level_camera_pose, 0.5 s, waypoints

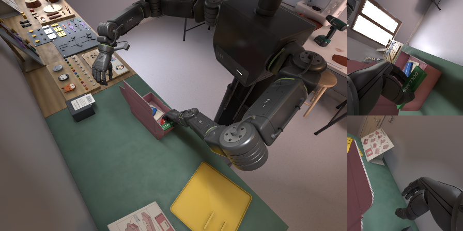R -275 547 554, -5 99 -17, -27 -17 -95, 31, tips 12 17 105, 18 61 105, 4 60 105, -10 61 102, -23 63 91. L 14 739 459, -28 96 -5, 52 11 -85, 28, tips 13 -18 104, 17 -59 105, 4 -58 105, -11 -54 102, -23 -74 92. Base. Camera 1629, 3 83 56, 100 -4 0
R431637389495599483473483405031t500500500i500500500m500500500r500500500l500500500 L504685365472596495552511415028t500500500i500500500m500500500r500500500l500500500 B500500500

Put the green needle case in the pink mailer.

Ri500500499l500501500 L472680394483597484568500426013t500488497i500507498m500504499r500501500l500499499
